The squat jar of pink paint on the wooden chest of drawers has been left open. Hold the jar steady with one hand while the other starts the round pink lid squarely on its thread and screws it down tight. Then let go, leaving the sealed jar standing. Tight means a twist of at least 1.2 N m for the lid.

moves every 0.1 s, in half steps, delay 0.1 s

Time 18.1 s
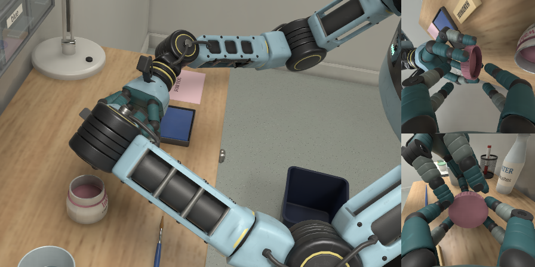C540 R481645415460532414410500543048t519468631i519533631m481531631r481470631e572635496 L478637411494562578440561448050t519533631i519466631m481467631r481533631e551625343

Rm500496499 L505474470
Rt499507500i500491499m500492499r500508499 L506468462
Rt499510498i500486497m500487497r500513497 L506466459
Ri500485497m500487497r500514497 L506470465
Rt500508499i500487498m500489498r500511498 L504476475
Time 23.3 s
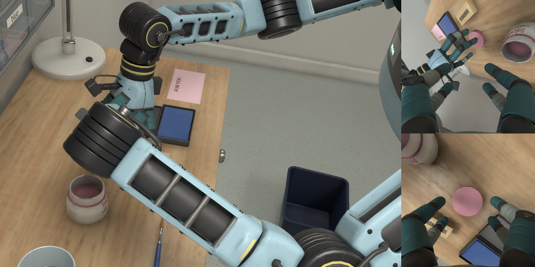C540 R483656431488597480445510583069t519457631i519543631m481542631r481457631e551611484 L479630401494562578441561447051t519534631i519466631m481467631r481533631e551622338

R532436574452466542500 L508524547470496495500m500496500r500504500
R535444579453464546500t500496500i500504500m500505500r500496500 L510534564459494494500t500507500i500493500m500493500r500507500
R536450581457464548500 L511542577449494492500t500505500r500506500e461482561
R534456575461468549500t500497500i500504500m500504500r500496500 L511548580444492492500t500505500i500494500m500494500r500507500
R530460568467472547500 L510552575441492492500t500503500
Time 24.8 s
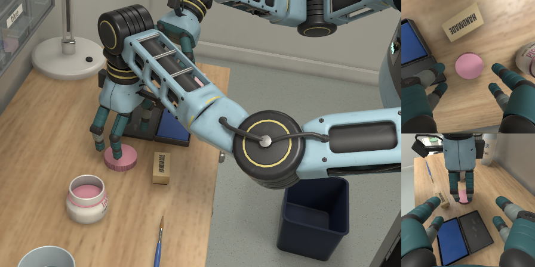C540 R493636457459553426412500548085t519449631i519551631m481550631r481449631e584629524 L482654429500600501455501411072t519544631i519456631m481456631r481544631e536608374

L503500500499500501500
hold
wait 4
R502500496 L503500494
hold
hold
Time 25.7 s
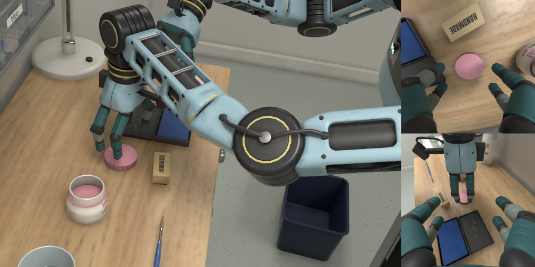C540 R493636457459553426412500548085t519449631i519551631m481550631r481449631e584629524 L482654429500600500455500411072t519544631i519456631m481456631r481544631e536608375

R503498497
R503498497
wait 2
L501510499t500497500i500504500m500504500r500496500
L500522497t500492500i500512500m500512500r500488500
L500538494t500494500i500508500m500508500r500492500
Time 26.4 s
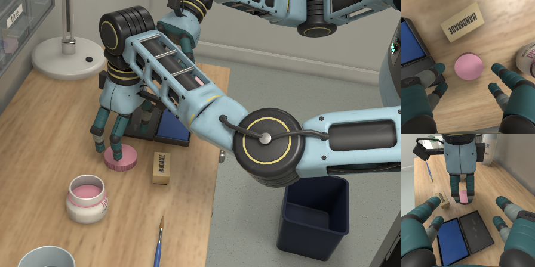C540 R493636457459553426412500548085t519449631i519551631m481550631r481449631e584629523 L482655429500600500455500411069t519543631i519458631m481458631r481542631e537608375

L500546494t500485498i500521497m500521497r500479497
L500544494t500501500i500496500m500496500r500504500
L502536496i500494500m500494500r500506500
L500524497
L502516496
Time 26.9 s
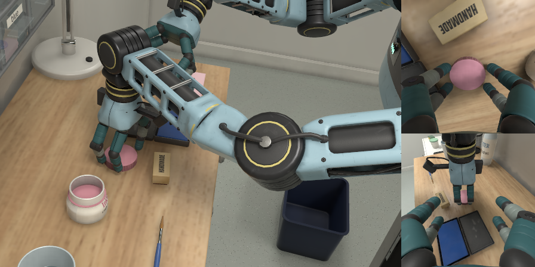C540 R493636457459553426412500548085t519449631i519551631m481550631r481449631e584629523 L481664428500600500455500411057t519538631i519464631m481464631r481536631e538610376

hold
L503502497t500495500i500505500m500505500r500495500
Li500505500m500505500r500495500
Lt500495500i500505500m500505500
Lt500495500i500505500m500505500r500495500
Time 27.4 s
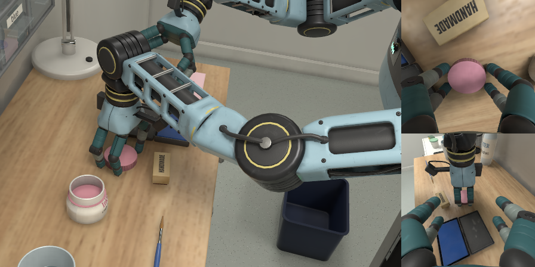C540 R493636457459553426412500548085t519449631i519551631m481550631r481449631e584629523 L481666428500600500455500411056t519536631i519464631m481464631r481536631e538611376

Lt500492499i500512498m500512498r500488498
Lt500498500i500503500m500503500r500497500
Lt500492498i500513497m500513497r500487497
Lt500484496i500524493m500524493r500476493
L503496497t500483496i500526493m500526493r500474493
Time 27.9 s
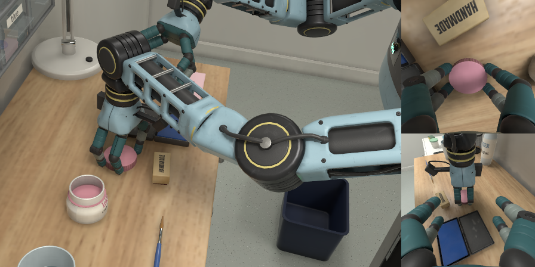C540 R493636457459553426412500548085t519449631i519551631m481550631r481449631e584629523 L481666428500600500455500411048t519532631i519468631m481468631r481532631e538611376

L502482496500498500500t500487497i500522495m500522495r500478495
L500462494500494500500t499490498i500517496m500517496r500483496
L499436490500488500500t499493499i500513498m500513498r500487498
R502500496 L499414484500484500500t499494499i500511498m500511498r500489498
R497504481 L493396469500476500500t500495500i500509499m500509499r500491499
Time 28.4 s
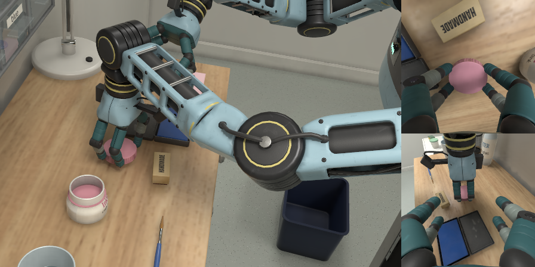C540 R493636457459553426412500548085t519449631i519551631m481550631r481449631e584629523 L481659427500600500459500409046t519531630i519469631m481469631r481531631e537609375

R492510464 L487394447500470500500
R484518438 L475416417500464500500
R477526416500500500500 L470450394499462499500
R468532391 L468478388500464497500
R464538375499500501500 L469496395500468497500t499496499i500508499m500508499r500492499
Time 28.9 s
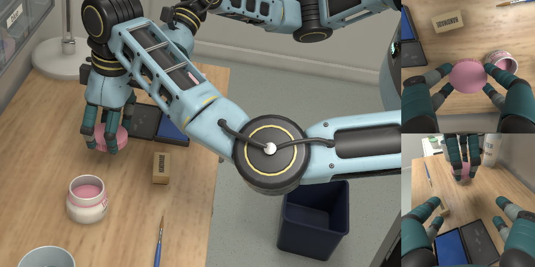C540 R490640446460553425412500548085t519449631i519551631m481550631r481449631e580630519 L476642413499600500481500402046t519531631i519468631m481468631r481532631e534604366

R464544370496500504500e454518409 L475502414500476500500i500507499m500507499r500493499
R466546374491502505500e466518407 L482504430499480501500
R471548388487502509500e478520411 L489502450499486501500i500508499m500508499r500492499
R476546406481502512500 L493500466499490501500t500494499i500510498m500510498r500489498
R480544426480502513500 Lt500493499i500511498m500512498r500488498
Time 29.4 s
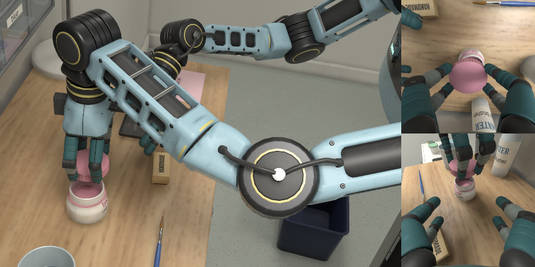C540 R482649421458548423412500547085t519449631i519551631m481550631r481449631e572634501 L471642397500600500497500400047t518532631i519468631m481468631r481532631e535604357

R484538441481502512500 L499498493
R489528459484502509500 L501498499m500511498
R494518470488502508500 Lr500489498
R499510484 Lt500494499i500510498m500510498r500490498
Li500509498
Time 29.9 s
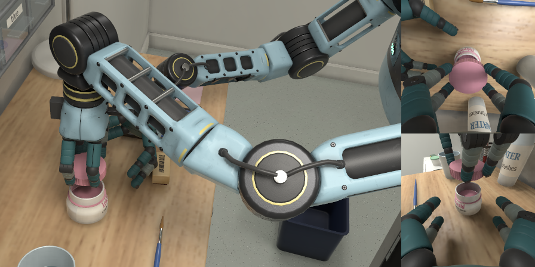C540 R479655410455536418412500548085t519449631i519551631m481550631r481449631e572636490 L471642395500600500499500400046t519531631i519469631m481469631r481532631e535604356

Lt500495499m500509498r500491498
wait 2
Lt500494499i500510498m500511498r500489498
Lt500492499i500512498m500512498r500487498
R503498503 L504498502i500513498m500513498
hold
Lt499493499i500512498m500512498r500488498
Lt499494499i500510498m500511498r500489498
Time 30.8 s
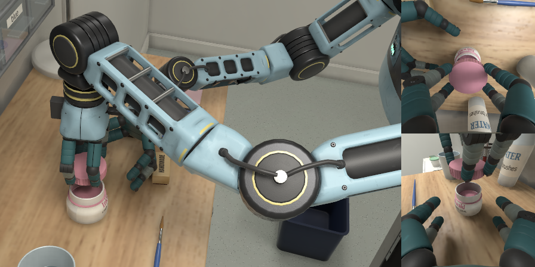C540 R478656409455534418412500548085t519449631i519551631m481550631r481449631e572637489 L471642395500600500498500400046t519531631i519469631m481469631r481532631e535604356

Lt499495499m500509498r500490498
Li500509499r500491499
hold
R499500496t500501500i500499500r500501500 L503498503t500493499i500510498m500511498r500489498
R494506484499498501500 L504496504i500512498m500512498r500487498
R486514470496498501500t500503501i500495501m500494501r500504501 Lt500492499
R476522457494500503500t500511500i500483500m500481500r500517500
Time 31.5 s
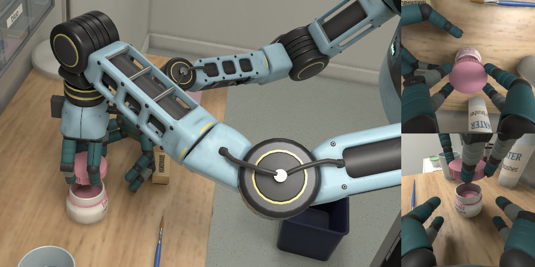C540 R478656408455534417412500548084t519450631i519550631m481550631r481450631e572636488 L471642396500600500498500400046t519531631i519469631m481469631r481532631e535604356

R472524449494500503500t500504500i500494500m500493500r500506500 L504498502t500493499i500511498r500488498
R474522451496502504500t500514499i500478498m500478498r500522498 Lt500494499i500510498m500511498r500489498
R479518460497502503500t500496500i500506500m500507500r500494500 Lt500495499m500510498r500490498
R487512471i500507500r500493500 Li500509499r500491499
R494506481m500514500r500488500 Lm500509499
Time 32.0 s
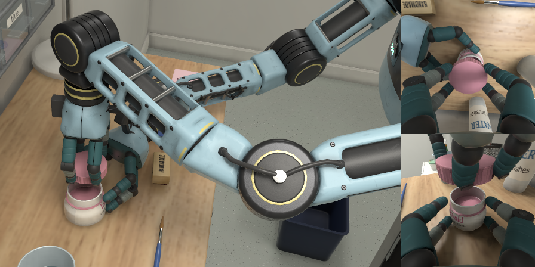C540 R472661398454530416412500548062t519459631i519537632m481536631r481462632e567632477 L471642396500600500498500400046t519531631i519469631m481469631r481532631e535604356

Rm500507499r500494499 Lm500510498r500490498
R501500499500500500500 Lt499494499i500511498m500511498r500489498
Rm500501500
Rt500504500i500496500m500494501r500505500
Rt500509499m500494500 Lt500494499
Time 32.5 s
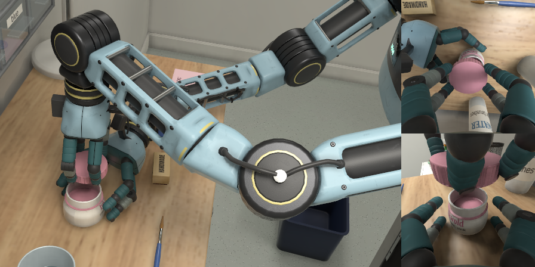C540 R471662396454530416412500548076t519453631i519546631m481547631r481454631e565630474 L471642396500600500498500400046t519531631i519469631m481469631r481532631e535604356

Rt500504500r500505500
Rt500504500i500496500m500496500r500505500
Rt500502500i500496500m500496500r500504500
Rm500495500r500504500
Rt500513499i500481498m500480498r500519498
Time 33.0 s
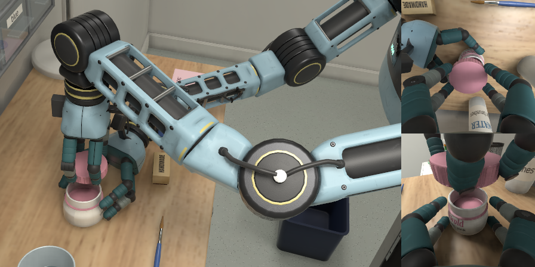C540 R471662396454530416412500548065t519460631i519541631m481540631r481460631e565630474 L471642396500600500498500400046t519531631i519469631m481469631r481532631e535604356

Rt500505500i500493500m500493500r500507500
Rt500499500i500501500m500501500r500499500
Rt500496500i500506500r500499500
Rt500496500i500506500
Rt500498500i500503500
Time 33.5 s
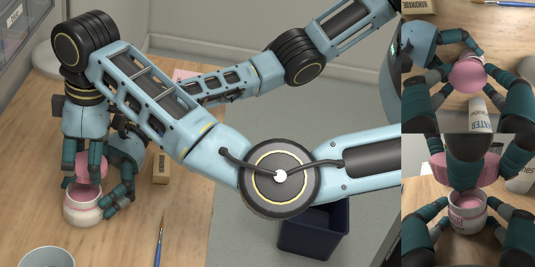C540 R471662396454530416412500548058t519463631i519537631m481539631r481461631e565630474 L471642396500600500498500400046t519531631i519469631m481469631r481532631e535604356

Ri500501500
Rt500501500i500499500
L503500500501500499500
Rr500501500 L499510496503500497500
L498522491507502496500
L495532486510502493500
L494536484513504493500
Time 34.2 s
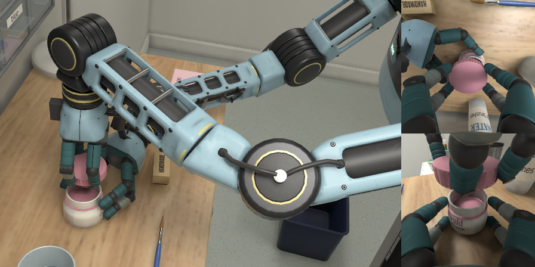C540 R471662396454530416412500548060t519462631i519538631m481539631r481461631e565630474 L471644395501600502498502400046t519531631i519469631m481469631r481532631e535604356

L495532486512504495500
Rr500502500 L498526491509502498500
L502518496
L503512500
L505508506500500500500
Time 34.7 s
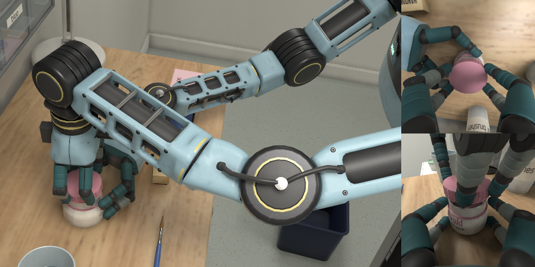C540 R471662396454530416412500548060t519462631i519538631m481539631r481461631e565630474 L469650393505599509496509400046t519531631i519469631m481469631r481532631e536606356

Rm500499500r500502499 L505506509t500492499i500514497m500514497r500486497
L507504510499500501500t500484496i500526493m500526492r500474493
L507506507494500503500t500476493i500536487m500536486r500464487
L506506503487500507500t499477493i500535487
L504508502484500509500t499479494i500533488m500533488r500466488
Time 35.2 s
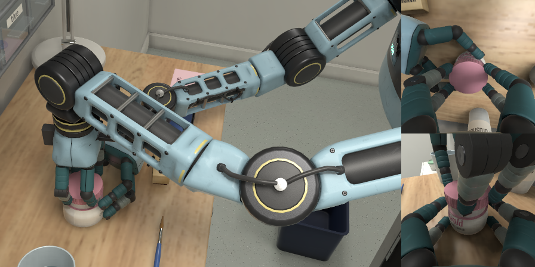C540 R471662396454530416412500548060t519462631i519538631m481539631r481462631e565630474 L469652394505600509497509400045t519531630i519469631m481470631r481531631e536606356

Rm500498500 L504508502486502508500t499481494i500530489m500530489r500469489
Rr500501501 L504508502491506505500t499482495i500529490m500529490r500471490
L504506502497522503500t499483496i500527491m500528491r500472491
L503504500500540500500m500527491
Rm500499500r500502500 L503502500500564500500
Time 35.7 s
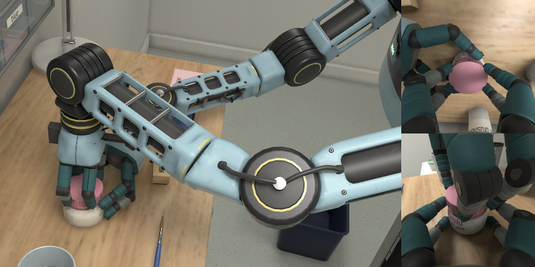C540 R471662396454530416412500548060t519462631i519538631m481538631r481462631e565630473 L470654394500600500494500400044t519530630i519470631m481470631r481531631e536607356

L503502500500580500500i500527492r500473492
L503502500500586500500
Rt500496500i500504500m500503500r500497500 L504500502500582500500
R503498500t500495500m500504500r500496500 L503490500500558500500
R501498499i500504500m500505500r500496500 L504482502
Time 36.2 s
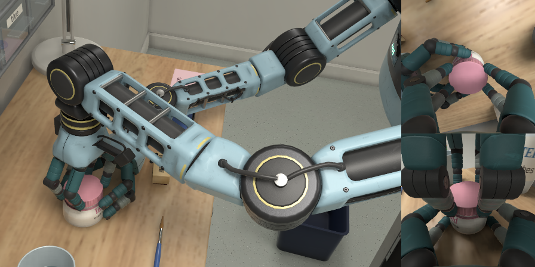C540 R471662396454530416412500548061t519462631i519539631m481538631r481462631e565630474 L470654394500600500443500418044t519530630i519470631m481470631r481531631e536606355

R500498494t500498500m500503500r500497500 L503480500
R499496493m500501500
Rr500499500
hold
hold
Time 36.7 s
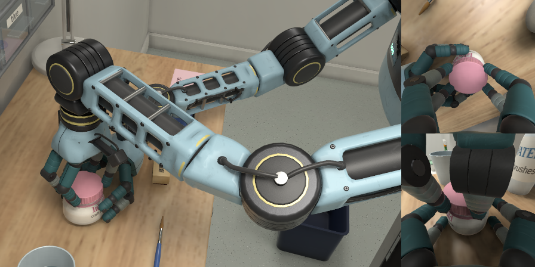C540 R470662395454529416412500548069t519457631i519542631m481542631r481458631e564629472 L470652394500600501433500426044t519530630i519470631m481470631r481531631e536604354

R504498502
Rt500505500i500496500m500495500r500505500 Lt500475492i500538484m500538484r500461484
Lt500472490i500543480m500543480r500457480
Rt500505500m500495500 Lt499471490i500543479m500543479r500456479
Rt500505500i500496500m500495500r500499500
Rt500505500i500495500m500500499r500499500 Lt499472490
Rt499500500m500501500
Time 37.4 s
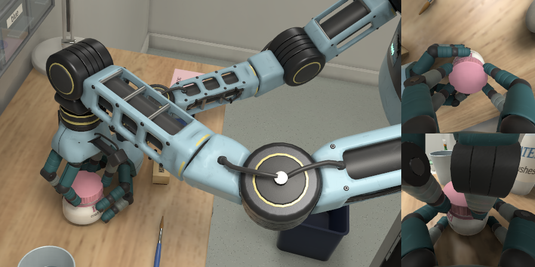C540 R470662395454530416412500548059t519463631i519538631m481539631r481459631e564629472 L470651394500600501433500426043t519530630i519470631m481470631r481530631e536604354

Rt500499500i500495500
Rt500506500i500492499m500490500r500509500
Rt500520496i500473493m500471494r500528495
Rt500531491i500458484m500456485r500544486
Rt500533489i500454480m500453481r500548482
hold
Rr500545483
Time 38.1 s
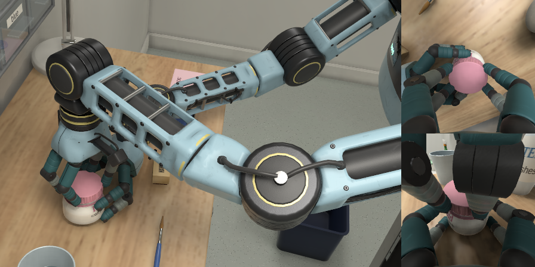C540 R470662395454530416412500548052t519466631i519534631m481536631r481462631e564629472 L470651394500600501433500426043t519529630i519470631m481470631r481531631e535604354

Rt498531490r500542484
hold
hold
L504498502500520500500
L504498502500544500500
L504500502499580501500
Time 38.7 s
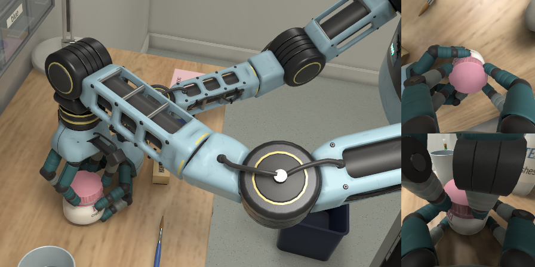C540 R470662395454530416412499548052t520466631i519534631m481535631r481465631e564629472 L469651394501600500429501430043t519530630i519470631m481470631r481531631e535604355

L504500502500610503500
L504500502500630503500
L503498500501638501500
L503498500501642501500
L504500502501642501500
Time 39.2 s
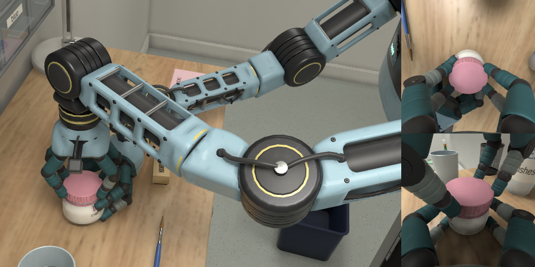C540 R470662395454529416412499548052t520466631i519534631m481535631r481465631e564629472 L470651394501600500400501494043t520530630i519470630m481470631r481531631e535602354

L504500502501642501500
L504500502503640503500
R504496502 L504498502503640503500
L504498502503640503500
L504498502503640503500
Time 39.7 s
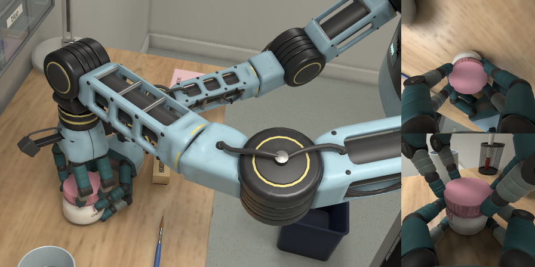C540 R470662395454530416412498548052t520466631i519534631m481535631r481465631e564629472 L470652394502600499443501582043t520530630i519470630m481471630r481531631e534599353

L504500502503640503500
L504500504504640502500i501543480m501542479r501456479
L504498504503638500500i501543480m501542479r501456479
Ri501454480m501455482r501542484 L506498503503622500500i501543479m501542479r501456479
Ri501454479m501455482r501542483 L504498502501600501500i501543479m501543479r501456479
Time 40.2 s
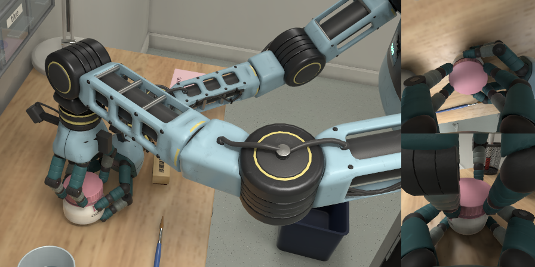C540 R470662395454530416412499548052t520466631i519534631m481535631r481465631e564629472 L469652394501600499549500587043t520530630i519470631m481471630r481530631e534597352

Ri501454479m501455482r501542483 L504500502501562501500i501543479m501543479r501456479
Ri501454479m501456482r501542483 L504498502501532501500t499478494i501534487m501534487r501465487
Ri501454480m501455482r501542484 Lt500492498i500512497m500512497r500487497
Ri501454479m501455482r501542483 Lt500501500i500499500m500499500r500501500
Ri501454479m501455482r502542483 Lt500503500i500497500m500497500r500503500
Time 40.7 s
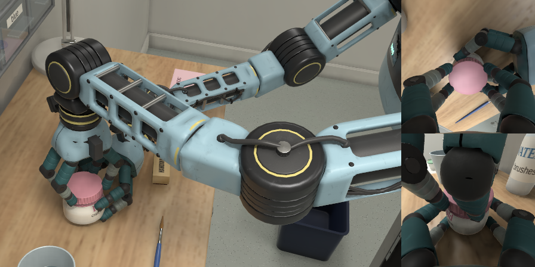C540 R470662395454530416412499548052t520466631i519534631m481535631r481465631e564629472 L470652394501600499577500564045t520530630i519469631m481469630r481531631e534596352

Ri501454479m502456482r502542483 Lt500505500i500496500m500496500r500505500
Ri502454479m502456482r502542483
Ri502454480m502456482r502541484
Ri502454479m502456482r502541484
Ri502454479m502456482r502541484 L504498502500492500500
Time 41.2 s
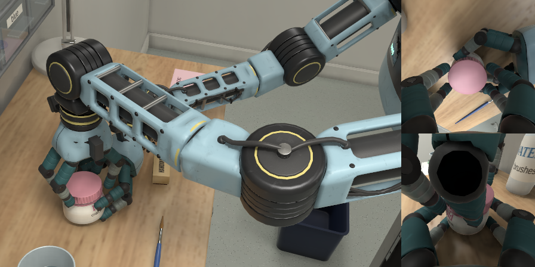C540 R470662395454530416412500548052t520466631i519534631m481535631r481466631e564629472 L470652394500600500577500564054t520535630i519464631m481465630r481535631e534596351

Ri502454479m502456482r502541484 L504498502500454500500e501512510
Ri502454479m502456482r502541484 L504498502500414500500
Ri502454479m502456482r502541484 L504500502500388500500
Ri502454479m502456482r502541484 L503500503500388500500
Ri502454479m502456482r502541484 L503498503500422500500m500499500
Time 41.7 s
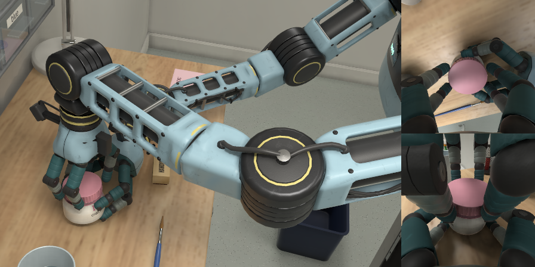C540 R470662395454530416412500548052t520466631i519534631m481535631r481466631e564628472 L470652394500600500540500592055t520535630i519464631m481465630r481536631e534598352

Ri502454479m502456482r502541484 L504498502500458500500t499501500
Ri502454479m502456482r502541484
Ri502454479m502456482r502541484 Lt499501501m500499501
Ri502454479m502456482r502541484
Ri502454479m502456482r502541483 Lt499495501i500505501m500505501r500495501
Ri502454479m502456482r502541483 Li500505500m500505500
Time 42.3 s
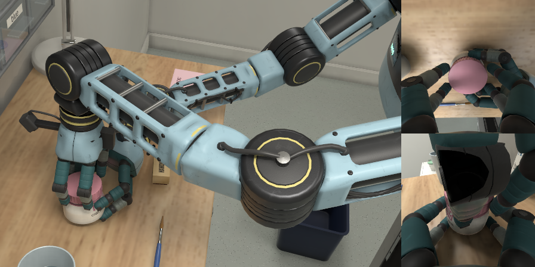C540 R470662395454530416412500548052t520466631i519534631m481535631r481466631e564628472 L470652394501600500514500599056t519536631i519464631m481464631r481536631e534599352

Ri502454479m502456482r503541483 Lt500495500m500505500
Ri502454479m503456482r503541484 Lt500501500i500499500m500505500r500495500
Ri502454479m503456482r503541484 Lt500499500i500501500m500501500r500499500
Ri503454479m503456482r503541484 Lt500487497i500519496m500518495r500481495
Ri503454479m503456482r503541483 Lt500474493i500537488m500535487r500465487
Ri503454479m503456482r503541483 Lt500467487i500547478m500545477r500455477
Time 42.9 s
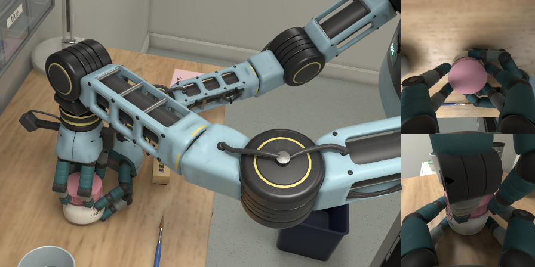C540 R470662395454530416412500548052t520466631i519534631m481535631r481466631e564628472 L470652394501600500514500599049t519532631i519467631m481470631r481530631e534599352

Ri503454479m503456482r503541484 L504498502499504501500t500469488m500544478r500457478
Ri503454479m503456482r503539484 L504498502499520501500t499470489i500546478
Ri503454479m503456482r503539484 L503498500501542501500
Ri503454479m503456482r503539484 L503498500501574501500r500459479
Ri503454479m503456482r503539484 L503498500500604500500
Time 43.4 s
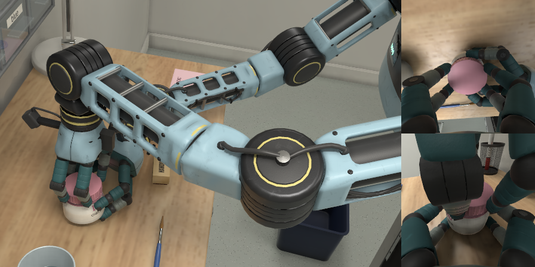C540 R470662395454530416412500548052t521466630i519534631m481535631r481467631e564628472 L470652394500600500528500596046t519530630i519467631m481471631r481528630e534598352

Ri503454479m503456482r503539484 L503498500500622500500
Ri503454479m503456482r503539484 L503498503500628500500
Ri503454479m503456482r503539484 L503498503501622501500
Ri503454479m503456482r503539484 L503498503501614501500
Ri503454480m503456482r504539484 L504498502501600501500
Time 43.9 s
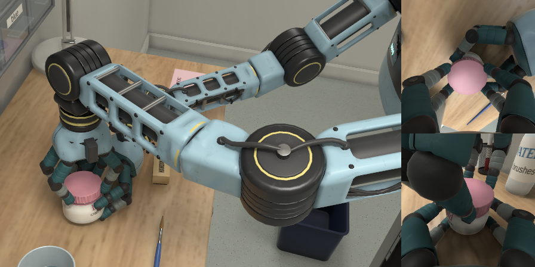C540 R470662395453529416413499549052t521466630i519534631m481535631r481467631e564629472 L470652394501600500591499542046t520530630i519467631m481470631r481527630e534597352

Ri503454480m504456482r504540484 L504498502500588503500
Ri503454480m504456483r504540484 L503498503500572503500
Ri504455480m504457483r504540484 L503498503500558503500
Ri504455480m504458483r504541483 L504496504500540503500t498472490i501548477m501543479r501460480
Ri504455480m504459484r504540483
